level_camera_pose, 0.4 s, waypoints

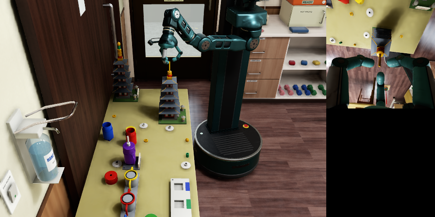R 25 723 1474, 6 100 -2, 41 -1 91, 33, tips 0 -25 136, 22 12 137, -21 12 136. Base. Camera 1808, -1 57 82, 100 1 0
R506681619506600498541499591033t500500500i500500500m500500500 B500500500

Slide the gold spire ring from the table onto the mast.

R499681630504600498552499586033
